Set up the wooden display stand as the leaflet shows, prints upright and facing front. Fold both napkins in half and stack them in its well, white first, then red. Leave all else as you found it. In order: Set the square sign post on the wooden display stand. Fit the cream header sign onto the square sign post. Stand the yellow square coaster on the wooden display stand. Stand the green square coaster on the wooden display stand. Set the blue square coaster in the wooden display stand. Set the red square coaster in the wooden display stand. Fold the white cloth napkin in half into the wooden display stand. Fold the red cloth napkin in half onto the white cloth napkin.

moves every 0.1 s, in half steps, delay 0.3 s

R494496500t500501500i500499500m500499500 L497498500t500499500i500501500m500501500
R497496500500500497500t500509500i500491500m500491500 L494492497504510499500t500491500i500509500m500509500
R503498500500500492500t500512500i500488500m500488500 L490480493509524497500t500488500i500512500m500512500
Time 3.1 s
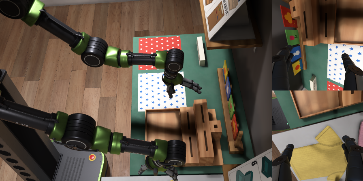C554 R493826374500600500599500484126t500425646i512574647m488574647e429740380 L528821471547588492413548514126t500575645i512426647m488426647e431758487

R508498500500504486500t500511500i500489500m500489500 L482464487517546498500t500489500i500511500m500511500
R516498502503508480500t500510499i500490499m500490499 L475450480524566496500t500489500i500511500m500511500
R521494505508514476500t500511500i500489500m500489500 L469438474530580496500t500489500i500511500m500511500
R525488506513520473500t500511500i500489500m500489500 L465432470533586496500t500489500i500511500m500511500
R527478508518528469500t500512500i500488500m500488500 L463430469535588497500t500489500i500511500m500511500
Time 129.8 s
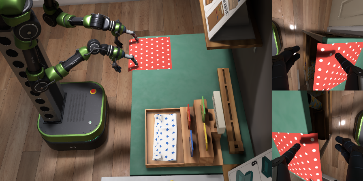C554 R455858549542591499409542502094t500444646i512555646m488555647e340832511 L456858596542591499591458498094t500556646i512444647m488445647e342832637

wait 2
R503498500499500493500t500504500i500494500m500495500 L501500499502500493500t500496500i500505500m500504500
R506498500500500486500 L506500500500500486500
R510500499501500477500t500504500m500495500 L508500500501500477500t500496500m500504500
R511502497501500472500t500504500i500494500m500495500 L510500502499500470500t500496500i500505500m500504500
R514502497498500466500t500504500i500494500m500495500 L511502500499500465500t500496500i500505500m500504500
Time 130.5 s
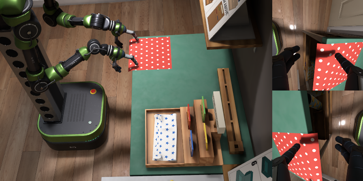C554 R456858549544590499410544502091t500445646i512553646m488553647e340832510 L457858596544590500590456498091t500555646i512446647m488446647e341832637

R516504499498498463500t500504500i500494500m500495500 L513506499499500462500t500496500i500505500m500504500
R516508499498498463500t500504500i500494500m500495500 L514508497499500462500t500496500i500505500m500504500
R514510500499498465500t500504500i500495500m500495500 L514510497499500465500t500496500i500505500m500505500
R511512500499498467500t500504500i500495500m500495500 L513510499499502467500t500495500i500505500
R511512500501498472500t500505500i500495500m500495500 L510510499501502472500t500495500i500505500m500505500
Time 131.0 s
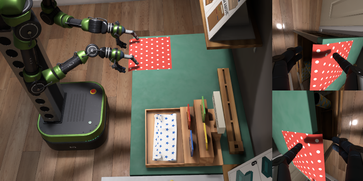C554 R459859548564577498423564501076t500451646i512544646m488545647e335831507 L460859597564577500577436499078t500548646i512454647m488452647e337831641

R508510500501498477500t500505500i500495500m500495500 L508510500501502477500t500495500i500505500m500505500
R508506500500500483500t500505500i500495500m500495500 L507508499499500482500t500495500i500505500m500505500
R506502500500500489500t500505500i500495500m500495500 L504502499t500495500i500505500m500505500
R503496500t500505500i500495500m500495500 L503496500t500495500i500505500m500505500
R500494500t500505500i500495500m500495500 L500494500500500497500t500495500i500505500m500505500
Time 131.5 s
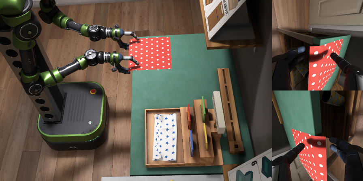C554 R462861548576565499435576501064t500457646i512537646m488539647e334830506 L463861596577564499564423499066t500542646i512460647m488458647e335830642

R500492500t500505500i500495500m500495500 L500492500t500495500i500505500m500505500
R497492500t500505500i500495500m500495500 L497492500t500495500i500505500m500505500
R496492501t500505500i500495500m500495500 L494492500t500495500i500505500m500505500
R494492500t500505500i500495500m500495500 L494492500t500495500i500505500m500505500
R494492500t500506500i500495500m500495500 L493492501t500495500i500505500m500505500
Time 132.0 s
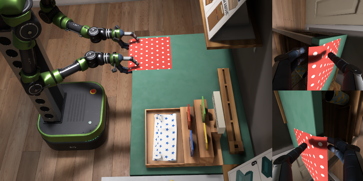C554 R463860548579562499438579501050t500464646i512531646m488532647e334830506 L463860596579561499561421499052t500535646i512467647m488465647e335830642

R493492498t500506500i500495500m500495500 L493492501t500494500i500505500m500506500
R492492500t500506500i500495500m500495500 L492492500t500494500i500505500m500506500
R489492500t500506500i500495500m500495500 L492492500t500494500i500505500m500506500
R489492500t500506500i500496500m500495500 L492492500t500494500i500505500m500506500
R489492500t500506500i500496500m500495500 L490492501t500494500i500505500m500506500
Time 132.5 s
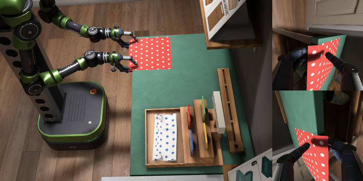C554 R462859548579562499438579501035t500472646i512523646m488525647e333830505 L462859596579561499561421499037t500527646i512474647m488472647e334830643

R490492501t500506500i500496500m500495500 L489492500t500494500i500505500m500506500
R492492500t500506500i500496500m500495500 L490492498t500494500i500505500m500506500
R493492501t500506500i500495500m500495500 L493492498t500494500i500505500m500506500
R494492500t500506500i500495500m500495500 L494492500t500494500i500505500m500506500
R494492500t500506500i500495500m500495500 L493492501t500494500i500505500m500506500
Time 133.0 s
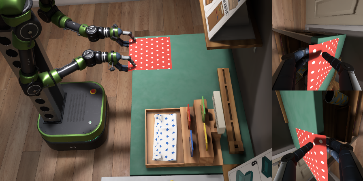C554 R460857548579562499438579501020t500481646i512517646m488518647e332830504 L460857596579561499561421499020t500519646i512481647m488481647e333830644

R494496500t500506500i500495500m500495500 L493496501t500494500i500505500m500506500
R493498501t500506500i500495500m500495500 L493500498t500494500i500506500m500506500
R493502501t500506500i500495500m500495500 L493502498t500494500i500506500m500506500
R493504501t500506500i500495500m500495500 L494504497t500494500i500506500m500506500
R496504501t500506500i500495500m500494500 Lt500494500i500506500m500506500
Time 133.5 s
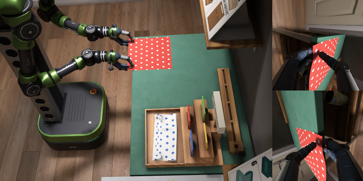C554 R459856548578562499438579501004t500490646i512511647m488511647e331829503 L459856596579561499561421499004t500510646i512488647m488489647e333829645

R497502503i500495500m500494500 Li500506499m500507499
Rt500503499i500493499m500493499 L499500499t500497499i500508499
Rt500505498i500497499m500496498 Lt500492496i500506497m500507497
Rt500511495i500493497m500492496 Lt500487494i500510496m500510495
Rt500516493i500490495m500489495 Lt500482491i500512494m500514494
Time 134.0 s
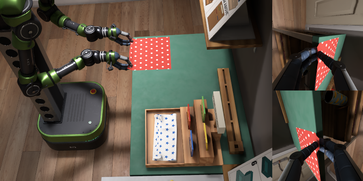C554 R458857549579562499438579501000t500494647i512507648m488507648e331829503 L459857596579561499561421499000t500506648i512493648m488494649e333829645

Rt500518491i500487494m500487494 Lt500482491i500513494m500514493
hold
R500496500 L500496500500500503500
R503478500500500508500m500487494 L503478500500500508500
R507456499501500516500 L508456500500500517500
R516428499501502524500 L514428500501498524500
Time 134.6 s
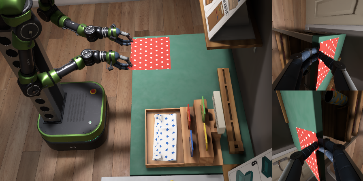C554 R458857549579562499438579501000t500495647i512506648m488506648e331829503 L459857596579561499561421499000t500506647i512494648m488495648e333829645

R518410499501502530500 L518410502499498531500
R521396502502500534500 L520396500499500534500
R518390502502498537500 L518390499496502537500
R518384502503498538500 L517384498496502537500
R517378503505498537500 L516378496496502537500
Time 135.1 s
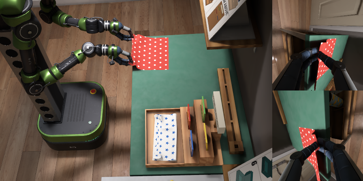C554 R461843548568573498427568503000t500495647i512506647m488506648e337831508 L462844596568573500573432501000t500505647i512495648m488495648e338831640

R517376503505500537500 L516374496496500537500
R516374502506500536500 L516374499495500535500
R517374500506502536500 L516374499494498537500
R516376499506502536500 L514376500494498537500
R513384499505502534500 L513384499495498532500
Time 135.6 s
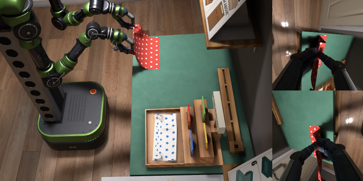C554 R465820549547588501412547505000t500495647i512506647m488506647e362833522 L465820596547588497588453503000t500505647i512495647m488495648e363833626

R510400499504502530500 L511400500497498528500
R507422499502502523500 L507422502497498523500
R506442500502502517500 L504442502497498517500
R503460500503502511500 L500460500498498513500
R501472499 L500472500
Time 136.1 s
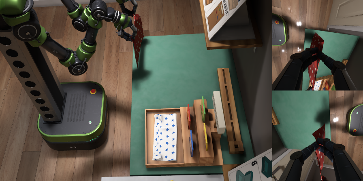C554 R468798549527596505404527508000t500495647i512506647m488506647e395824533 L468798596528596494596473505000t500505647i512495647m488495648e396824613

R500482500501500504500 L500482500500498506500
R500488500 L500488500
hold
hold
hold
